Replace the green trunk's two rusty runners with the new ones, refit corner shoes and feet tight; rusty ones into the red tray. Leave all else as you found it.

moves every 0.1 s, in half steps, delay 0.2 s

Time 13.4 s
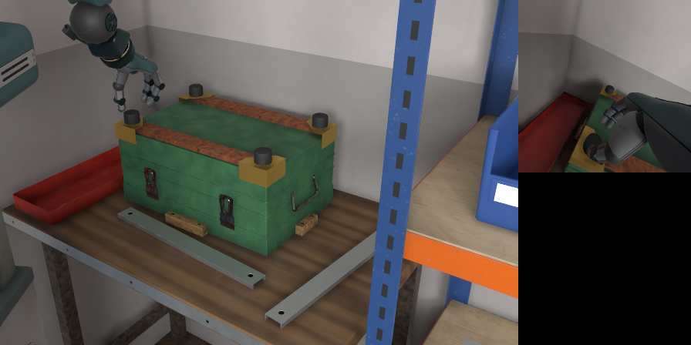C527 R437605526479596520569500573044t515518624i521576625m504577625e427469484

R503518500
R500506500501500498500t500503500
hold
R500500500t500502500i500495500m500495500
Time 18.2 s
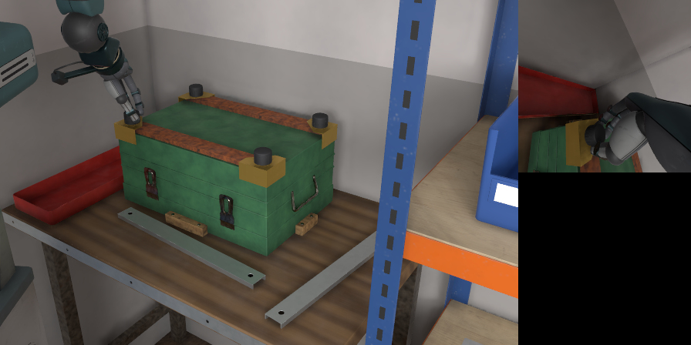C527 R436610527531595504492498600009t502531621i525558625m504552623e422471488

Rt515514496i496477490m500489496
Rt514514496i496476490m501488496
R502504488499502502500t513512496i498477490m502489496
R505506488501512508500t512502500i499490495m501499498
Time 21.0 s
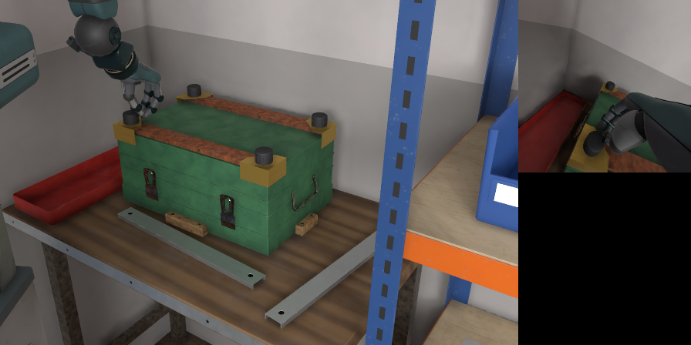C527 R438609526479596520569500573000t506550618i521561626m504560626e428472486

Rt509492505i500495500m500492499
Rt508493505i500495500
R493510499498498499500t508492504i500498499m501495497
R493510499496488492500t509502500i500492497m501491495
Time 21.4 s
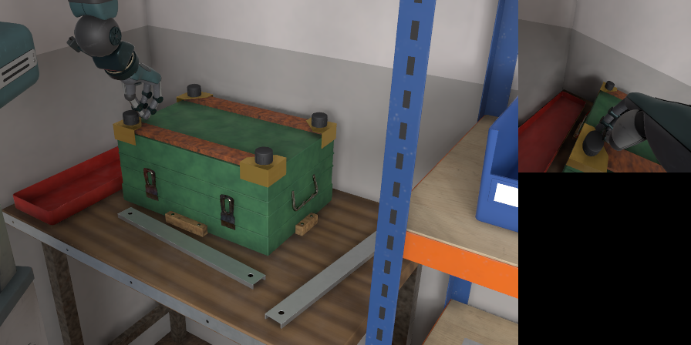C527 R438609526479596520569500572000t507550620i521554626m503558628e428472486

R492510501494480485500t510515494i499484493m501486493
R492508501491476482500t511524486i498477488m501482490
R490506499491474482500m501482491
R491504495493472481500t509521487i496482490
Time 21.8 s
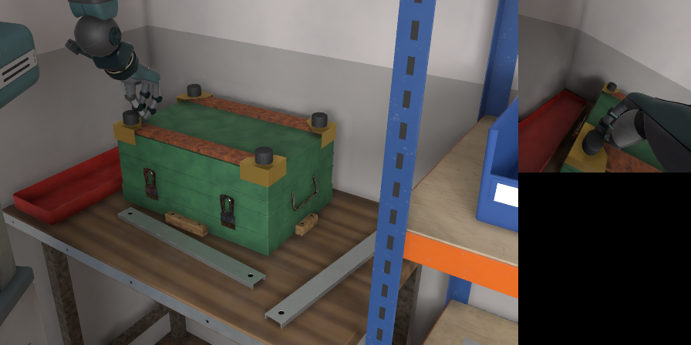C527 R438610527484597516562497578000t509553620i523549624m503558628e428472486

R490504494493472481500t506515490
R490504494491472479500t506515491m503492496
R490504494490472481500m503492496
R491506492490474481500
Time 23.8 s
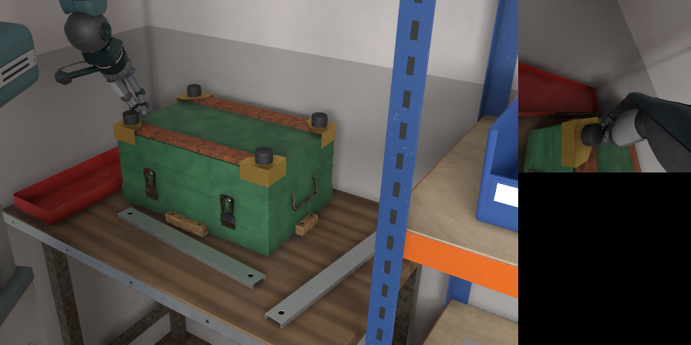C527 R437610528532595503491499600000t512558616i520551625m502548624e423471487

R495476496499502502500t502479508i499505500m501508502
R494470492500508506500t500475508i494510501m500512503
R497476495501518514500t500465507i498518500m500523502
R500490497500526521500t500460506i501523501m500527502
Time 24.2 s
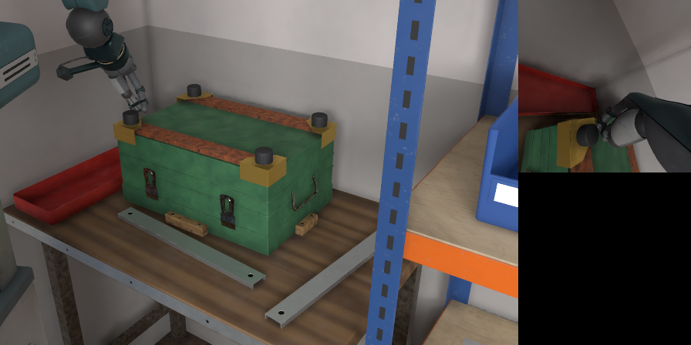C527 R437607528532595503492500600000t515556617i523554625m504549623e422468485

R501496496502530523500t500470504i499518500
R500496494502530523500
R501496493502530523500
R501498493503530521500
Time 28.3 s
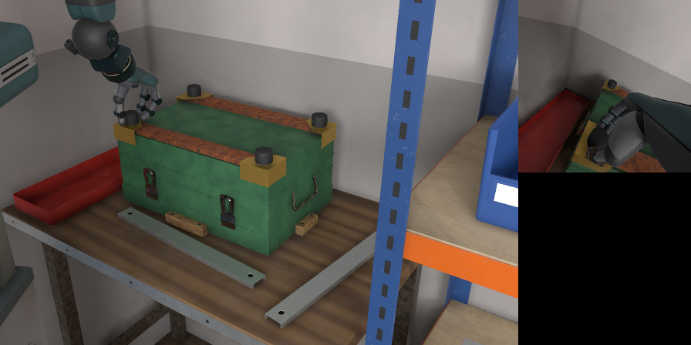C527 R436610526479596519569501573029t515515624i521558626m504561625e428473487

Rt500510499i500494498m500499499
Rt501525495i499485494m501495497
Rt503537490i498477490m501491495
R500500500500498497500t503537489i498476489m501489495
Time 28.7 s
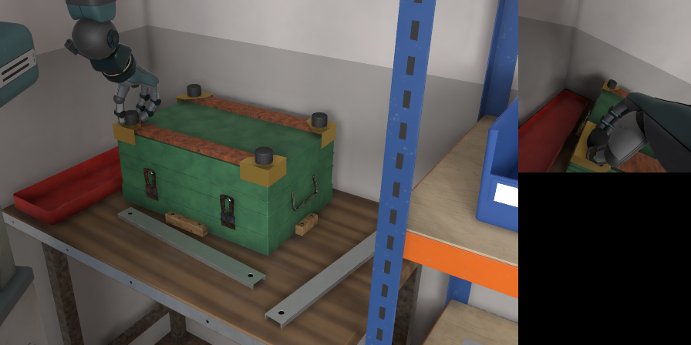C527 R436610526479596519569501573027t515516624i521556626m504559625e428473487

R499500502498490493500t503540487i497473486m500493497
R497500503493480486500
R497500503491474482500
R497500503493474481500
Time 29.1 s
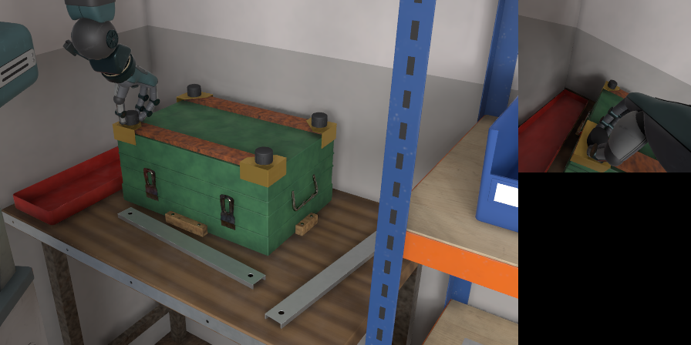C527 R436610526481597518565499576022t516518624i521556626m504555623e427473487

R497500503493472481500
R496502502493472481500t499539486m501496498
R496502502493472481500
R496502502493472481500t495538486i497472485
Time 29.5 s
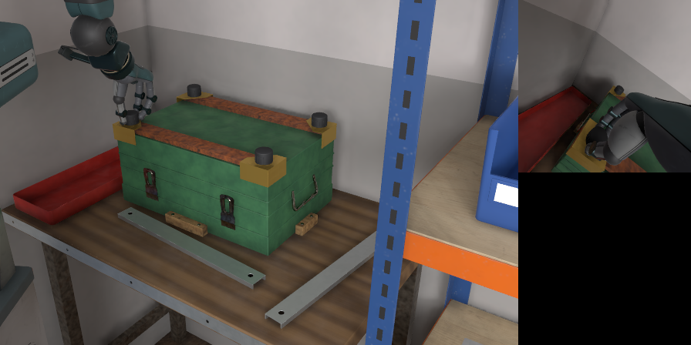C527 R436610526492599510550496587021t521519624i522557626m504553623e426472487

R497502503494472479500
R497502503494472479500
R499504502493472481500t492537487i497470484m500496498
R499504502493472481500
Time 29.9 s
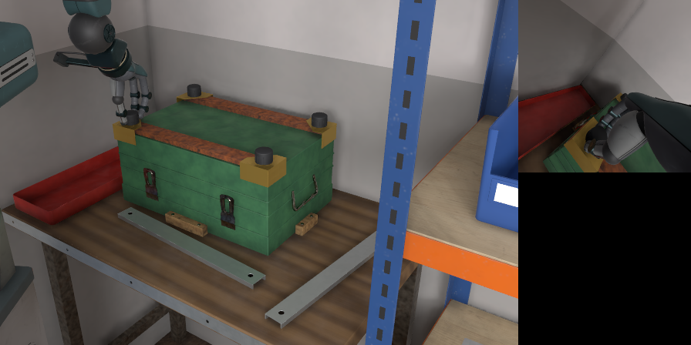C527 R435610526504600505532494595021t523520624i522558626m505554623e425471487

R500504500494472479500t491536487m500495497
R500504500494472479500
R503506500492472478500
R503506500492472478500
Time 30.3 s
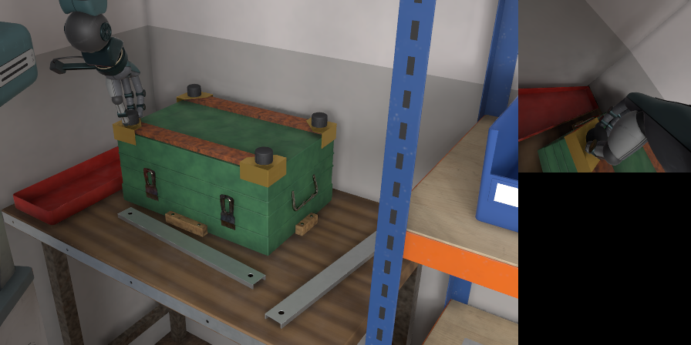C527 R435610526517599503513495599021t520520624i523558626m504556624e423471487

R504506498493474481500t495536487i496473486m500492496
R504506498493478484500
R507506498496486489500
R508506499497494495500
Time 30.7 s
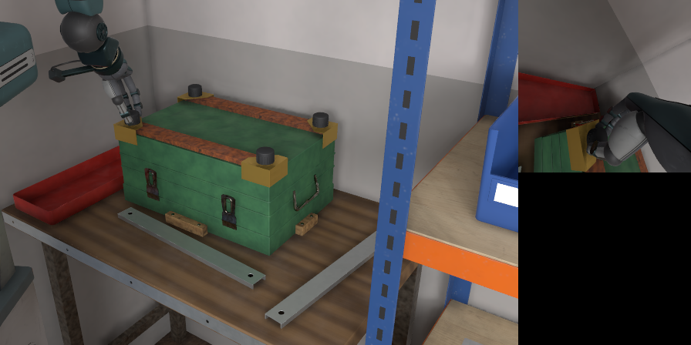C527 R434610526529596503494499600022t518520624i523557626m504556625e422471488

R510506498
hold
R502500501500500500500
hold
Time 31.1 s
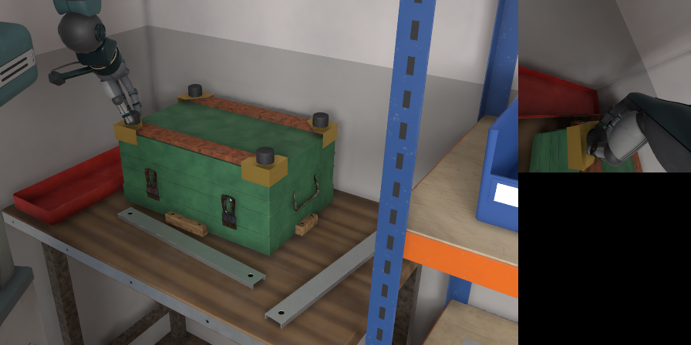C527 R434610526532595504491499600022t518520624i523557626m504556624e422471488

hold
hold
R500500500500500500500
hold
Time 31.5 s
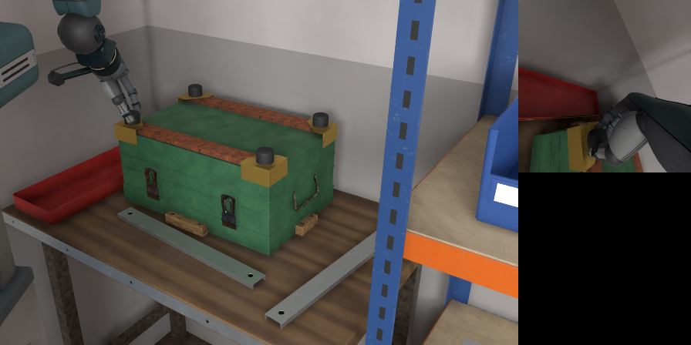C527 R434610527531595505491498600022t514519624i523555625m503556625e421472488

hold
hold
hold
Rt503538487
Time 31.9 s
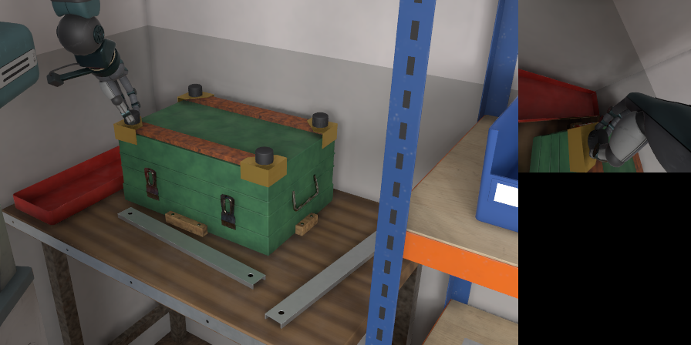C527 R433610527531595506492497600022t512519624i523555625m503557625e421472488

R507500498496498499500t501522495i497486494m501495498
R512502495493498496500t500502500i500499500m500499500
R525504492493502499500t500498500i501502500m500502500
R540504487494516508500t499497500i501503500m500504500
R547504485496526515500t499494499i500513499m500513499
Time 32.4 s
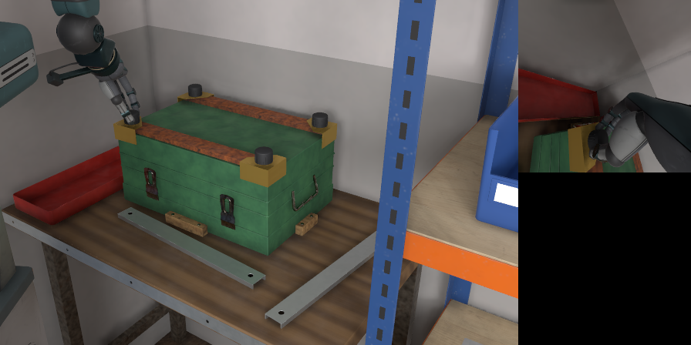C527 R433610527531595504491498600025t513517624i522556625m503557625e421471488

R540506487498526514500t501495500i499517499m500515500
R530504489499522510500t503502500i498516498
R525500492499518510500t503505501i498510500
R515498489499518510500t502510500i498497500m501496500
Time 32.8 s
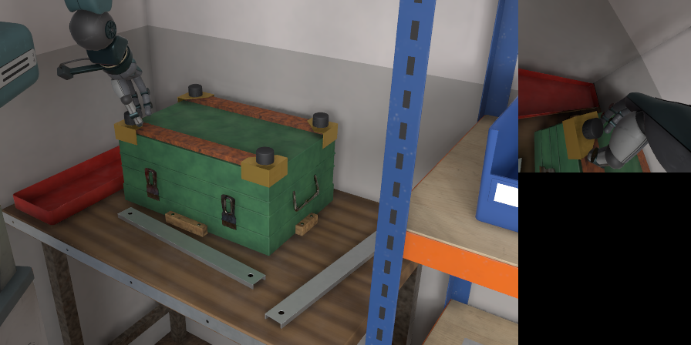C527 R440610524523597499507500600044t512512624i523572625m503571625e426471486

R495498481501516511500t501508500i499491501m501496500
R475500487503514513500t501506500i500491501m501496500
R463500513504510514500t500504500i500496500m500498500
R453500528503506513500
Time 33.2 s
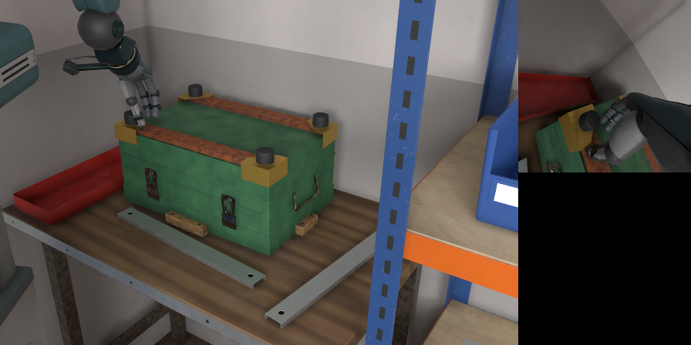C527 R441610522515599497519501598034t515522624i521572625m504570625e427470485

R443500518503502513500t501511497i500494498m500496499
R447500510503504513500t502519495i500488497m500494498
R466500521503508513500t502519495i500488497m500492498
R497500531502512510500t499492502i500504502m500502501
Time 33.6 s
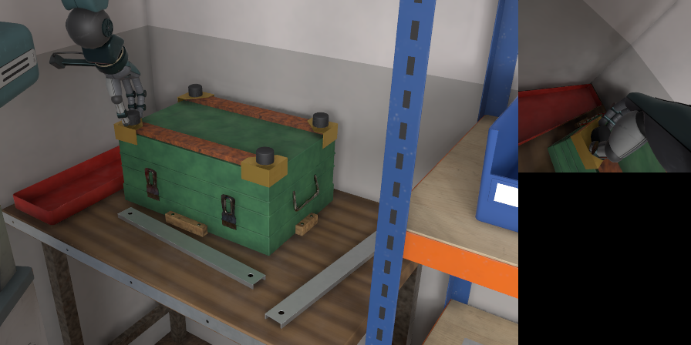C527 R431610525506600498522500597023t516529623i521566624m504568625e421470487

R530500530502512504500i500509503
R543500510502512501500
R540498484500510500500
R539498475500510500500t494497501
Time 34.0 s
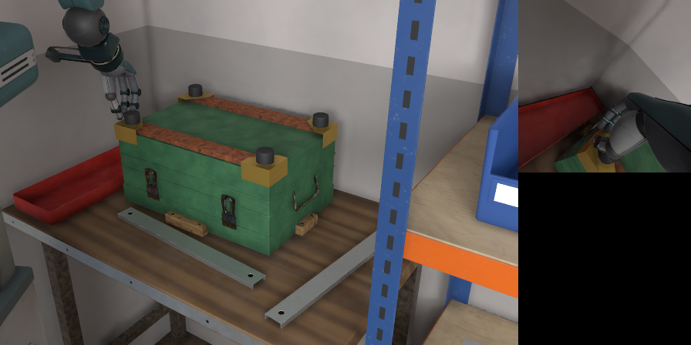C527 R432610531500600499530501595024t517528624i521567625m504567625e422471487

R546500486500510500500
R549500494501510498500t484502500
R540502484501508498500t485511499
R516500469t492512498
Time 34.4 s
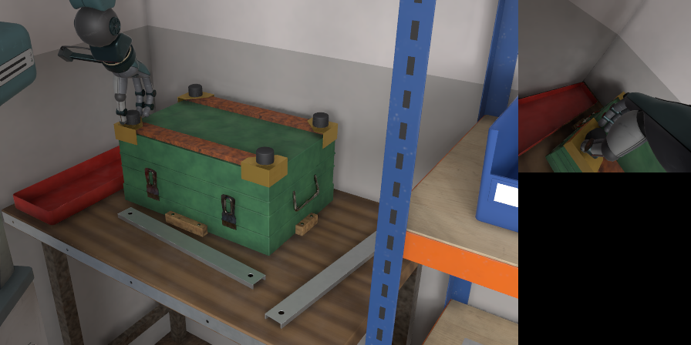C527 R439610527499600499538501593040t521513626i521568626m504568625e428471485

R488498464t500505499
R471498481500494500500t503501500
R460502513500488500500t505499500
R451502530500486500500
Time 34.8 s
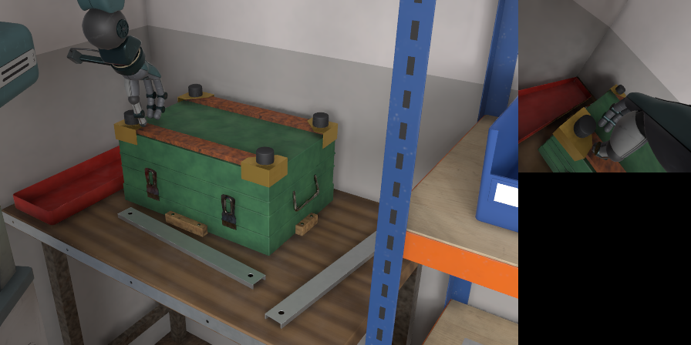C527 R441610521500600500540500592027t511527624i521568626m504568625e428470484

R439500519500484500500
R446498512500486500500
R465500523500490500500
R494500532500498500500
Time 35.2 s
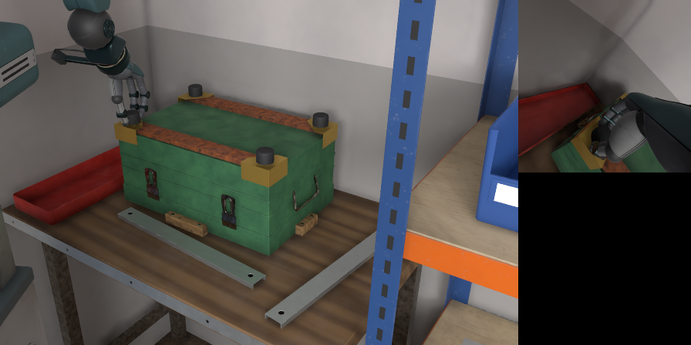C527 R431610525500600500530500595029t515525624i521568626m504570626e421470487

R525500529500506500500
R543500510500510500500
R541498485500510500500
R539498475500510500500
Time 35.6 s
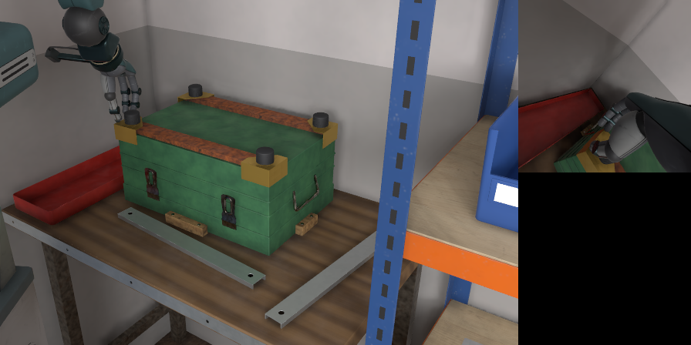C527 R431610530500600500530500595029t517524624i521568626m504569625e422471487

R547500487500510500500t491501501
R549500497501510498500t490506500
R538500485501508498500t489513499
R521500476500506500500t492515498
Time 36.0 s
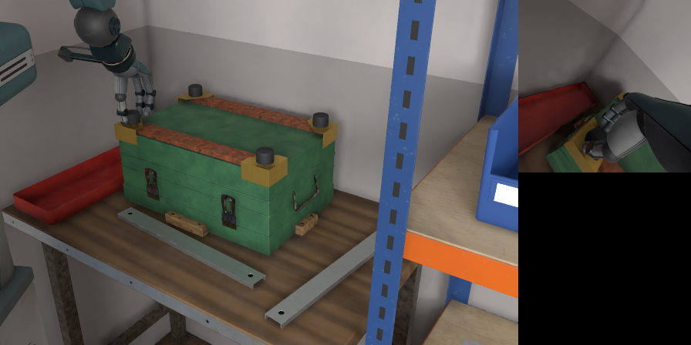C527 R439610527500600499537501593040t520513626i521568626m504569625e427470485

R508498478500504500500t497506499
R504498493t502500500
Rt504497500
hold
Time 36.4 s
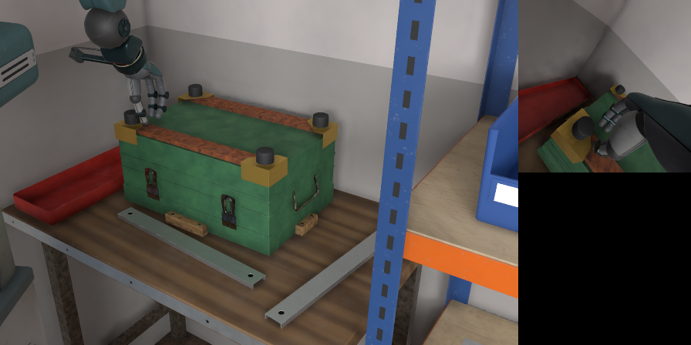C527 R443610523500600500541500591025t512528624i521568626m504569625e430470484

hold
hold
R489500485500498500500
R477500478500496500500
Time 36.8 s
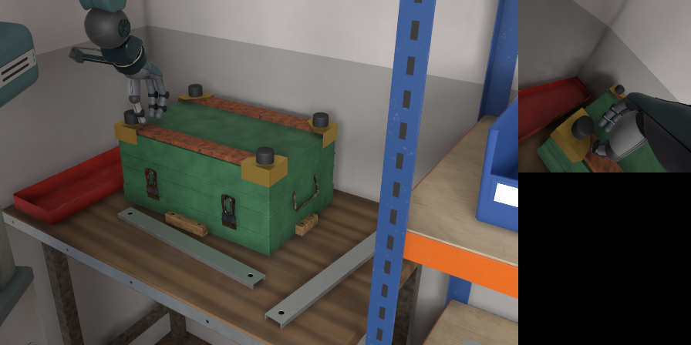C527 R443610523500600500541500591028t515526624i521568626m504569625e430470484

R464500499500492500500
R455500525500488500500
R444502526500484500500
R440500512500484500500
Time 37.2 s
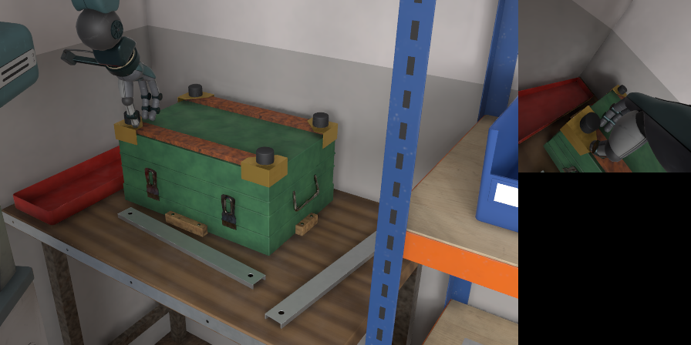C527 R438610522500600500537500593028t515525624i521569626m504569625e426470485

R455498517500488500500
R481500529
R515500531500502500500
R540500521500508500500
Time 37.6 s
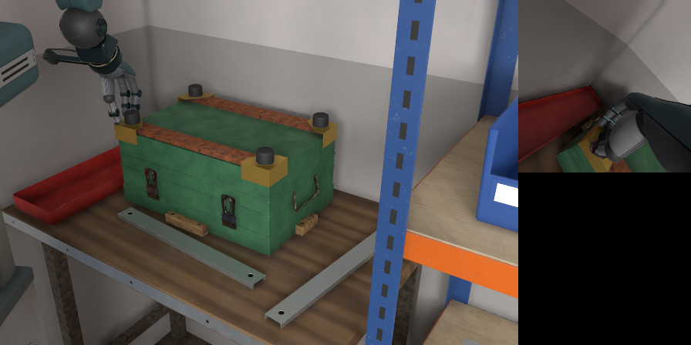C527 R429610527500600499528500596029t515525624i521568626m504569626e421470487

R542500496500510500500
R538498477500512500500
R544500482500512500500t492504500
R552500494501510498500t486505500
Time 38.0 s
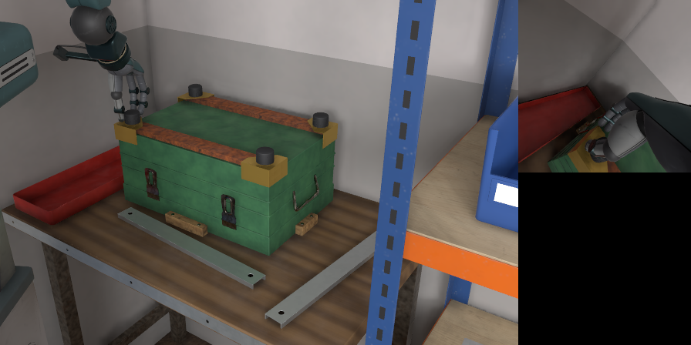C527 R434610529500600499533501594031t526522625i521568626m504569625e424470486

R545500490501508498500t489511499
R526500475500508500500t492514498
R500500463500504500500t498505499
R478498471501498498500t502500500
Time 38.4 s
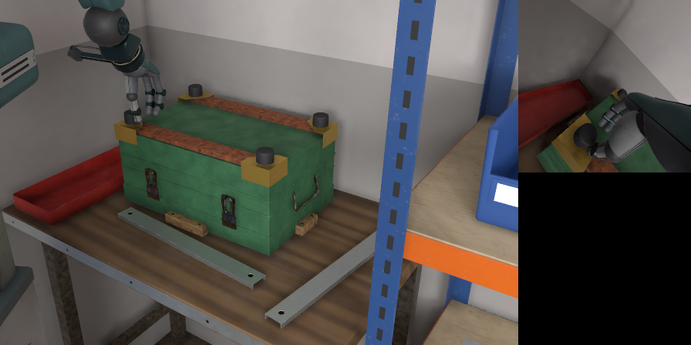C527 R443610525500600499540501592029t514525625i521568626m504569625e429470484

R463500500500490500500t503497501
R456500528500486500500t503497500
R445500525500484500500
R441500511500484500500
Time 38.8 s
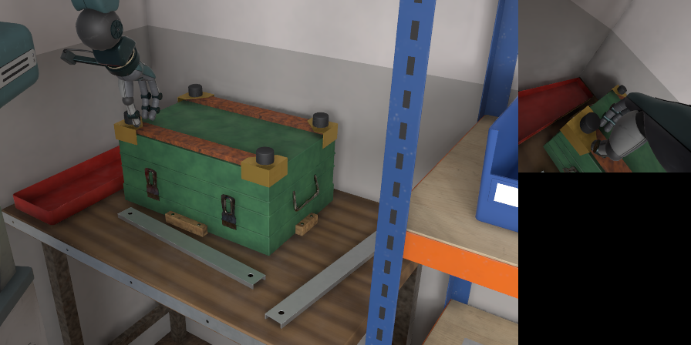C527 R438610523500600500537500593027t514526625i521568626m504569625e426470485

R456500518500488500500
R481500529
R515500531499502502500
R539500519500508500500
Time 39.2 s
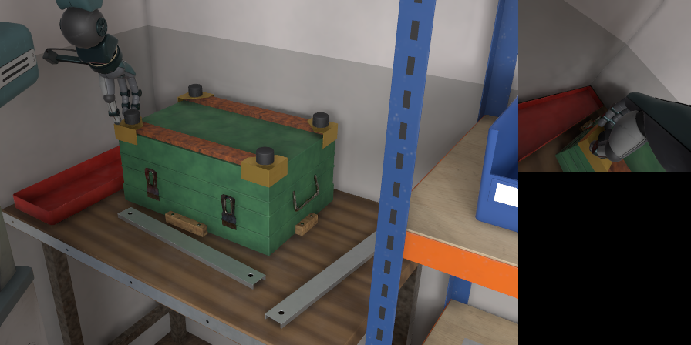C527 R429610527501600500528500596029t515525624i521568626m504569626e421470487

R542500496500510500500
R538498477500512500500t496502500
R544500482500510500500t492503500
R551500496501510498500t490506500
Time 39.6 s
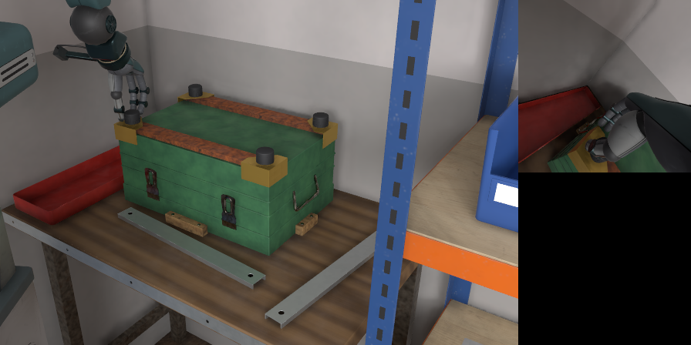C527 R434610529500600499533501594032t526522624i521568626m504569625e424470486

R543500492501510498500t489512499
R525500474501508498500t492514498
R500498463t497507499
R480498470500498500500t502500500
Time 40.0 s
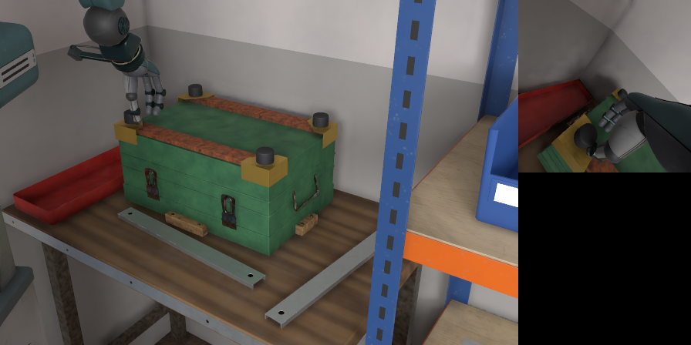C527 R443610526500600499540501592029t514525625i521568626m504569625e429470484

R463500500500490500500t503497501
R454502527500486500500t503497500
R445500525500484500500
R441500511500484500500
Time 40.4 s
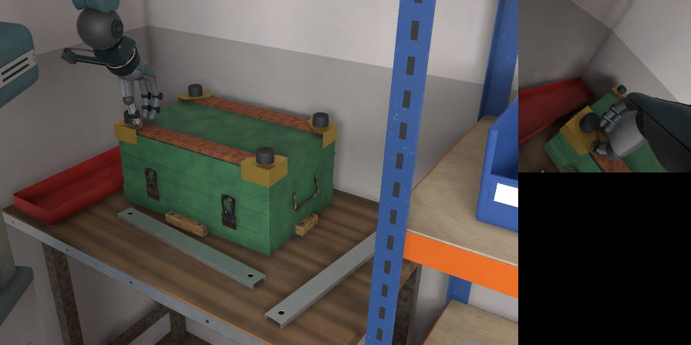C527 R438609523500600500537500593027t514527625i521568626m504569625e426469485

R456498518500488500500
R481500529
R515500531499502502500
R539500519500508500500
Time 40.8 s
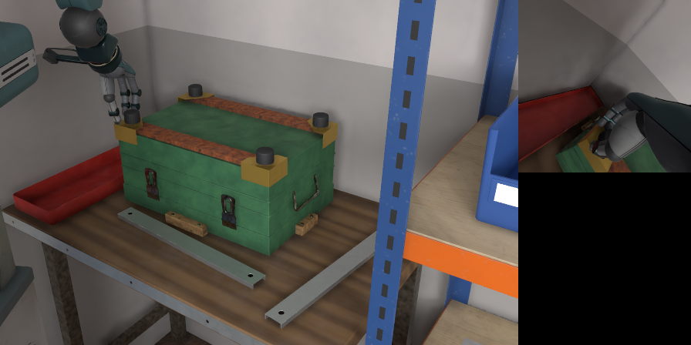C527 R429609527501600500528500596028t515525624i521568626m504569626e420470487

R542500496500510500500
R538498477500512500500t496502500
R544500482500510500500t492502500
R551500496501510498500t490505500
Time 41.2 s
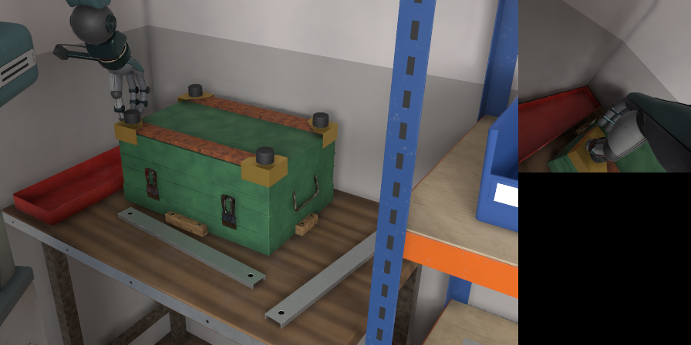C527 R434610529500600499533501594031t526522625i521568626m504569625e424470486

R543500492501510498500t489511499
R525500474501508498500t492514498
R500498463t496507499
R479498472500498500500t501500500
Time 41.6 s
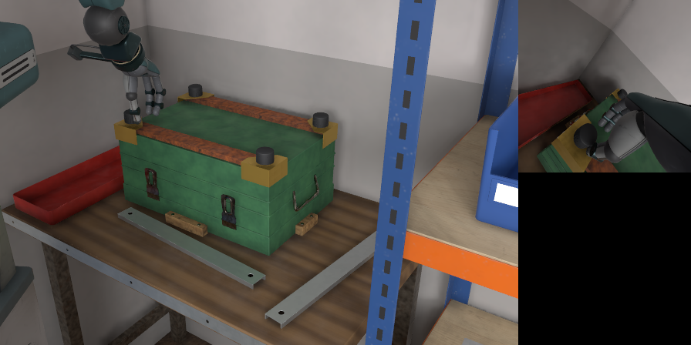C527 R443610526500600499540501592029t514524625i521568626m504569625e429470484

R463500500500490500500t504497500
R454500527500486500500
R445500525500484500500
R441500511500484500500
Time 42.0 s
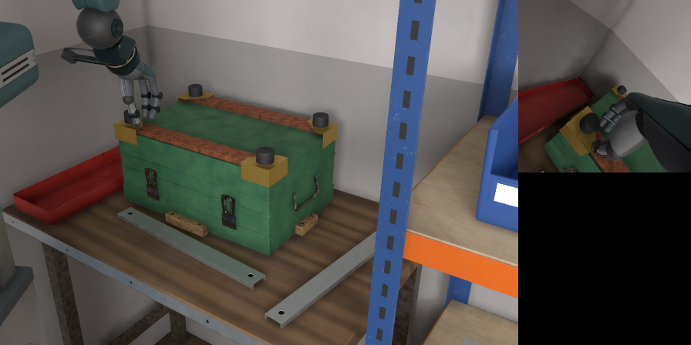C527 R438609523500600500537500593027t514526624i521568626m504569625e426469485

R457500516500488500500
R481500529
R514500533499502502500
R537500521500508500500
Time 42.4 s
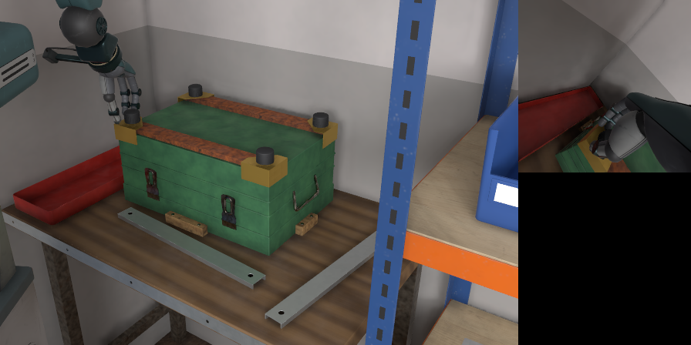C527 R429609527501600499528500596029t515525624i521568626m504569626e420469487

R544500495500510500500
R539498475500512500500t497495500i500506500m500506500
R544500482500512500500t489494500i500507500m500507500
R549500497501510498500t488497500
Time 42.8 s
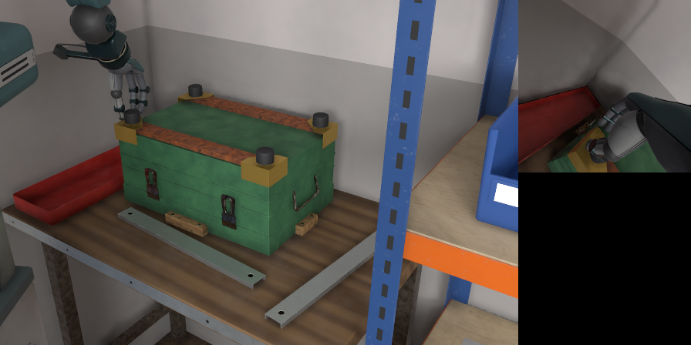C527 R434609529500600499533501594032t526521625i521568626m504569625e424470486

R540500489501508498500t490502499
R522498474500508500500t495503499
R494498479500502500500t501502500
R473498501500492500500
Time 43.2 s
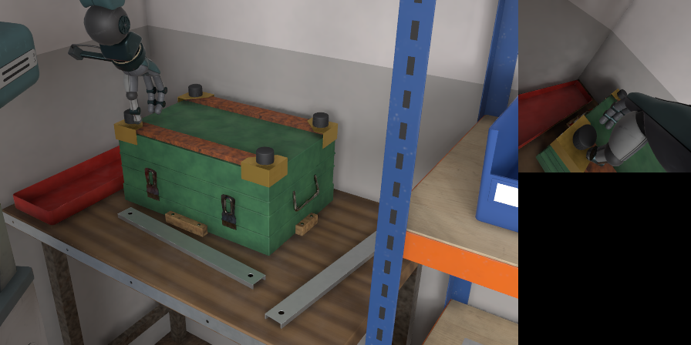C527 R443609526500600499540501592045t512516624i521575626m504576626e429469484

R466498513500490500500t503501500
R468498513500492500500t502501500
R481498505500494500500
R493500502
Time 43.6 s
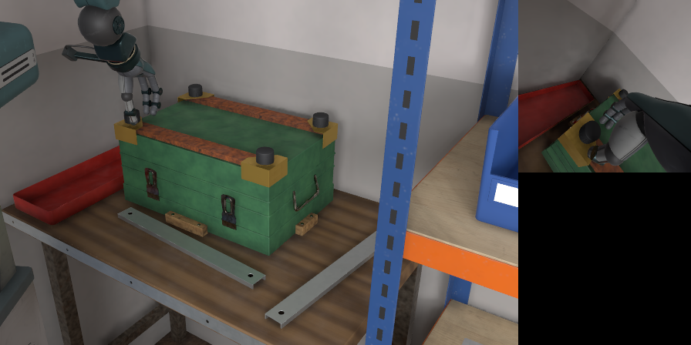C527 R438609525500600499536501593043t514517624i521575626m504576626e426469485

hold
R499500502
hold
hold
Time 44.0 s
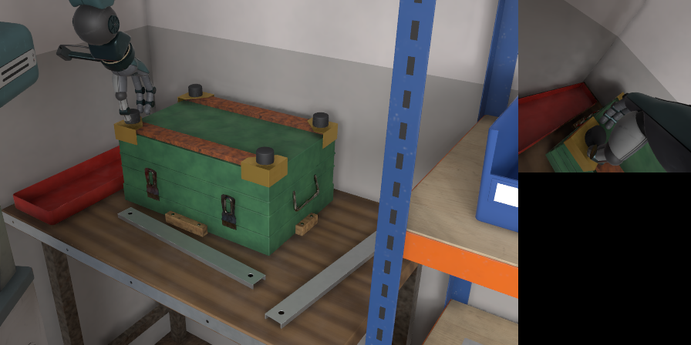C527 R436609526500600499535501594043t515517624i521575626m504576626e425469485

R518502494500506500500t500501500i500498500m500499500
R536502488500510500500t500502500i500499500
R540502487500510500500
R532502487500508500500
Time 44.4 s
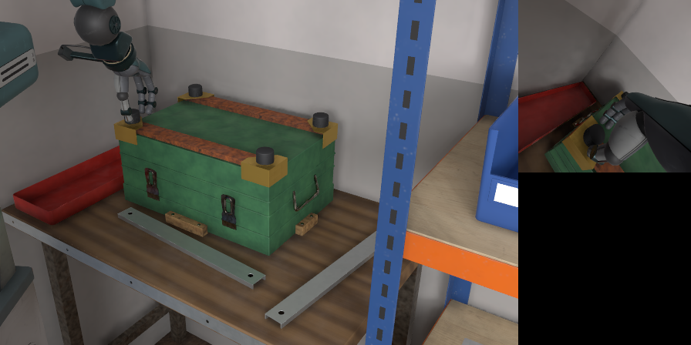C527 R440609525500600499538501593041t515518624i521574626m504575625e427469484

R519502493
hold
hold
hold
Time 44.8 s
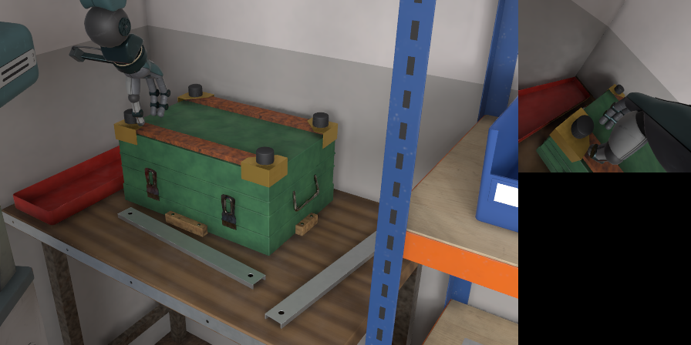C527 R444609523500600499541501591040t515519624i521574626m504575625e430470484

hold
R486500488500498500500t500505500i500494500m500495500
R474500481500496500500
R462500502500492500500t500505500m500495500
R454500527500486500500t500504499i500496499m500498499
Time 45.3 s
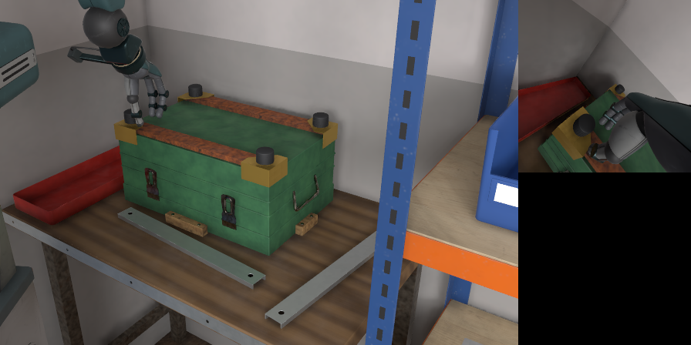C527 R441609521500600499540501592033t515522624i521570626m504571626e429469484

R444500526500484500500t501512498i500492498m500496499
R440500512500484500500t500501500i501500500m500499500
R456500518500488500500t502502500i500499500
R481500529t501503499i500498499m500498499
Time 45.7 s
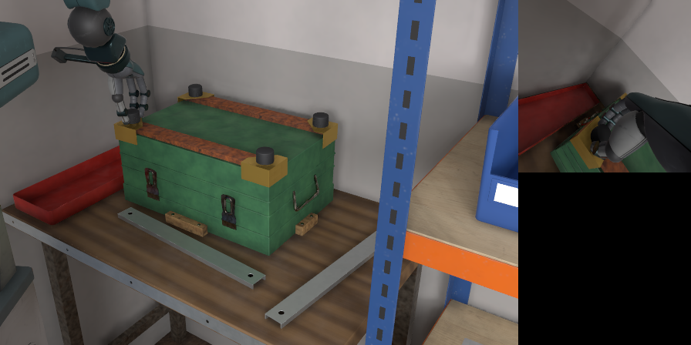C527 R431609525500600499530500595023t515529624i521564625m504569625e422469486

R515500531502502501500t500498500i500502500m500499500
R539500519502508501500
R542500494500510500500i500504501
R539500475500510500500t496499500m500501500
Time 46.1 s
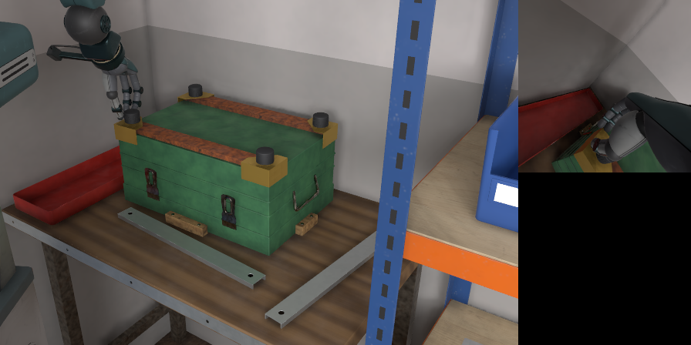C527 R432610530500600500530500595026t519526624i521567625m504568625e422470487

R544500482500510500500t491500501
R551500496500510500500t485503500
R545500493501510498500t486511499
R526500475501508498500t491514498
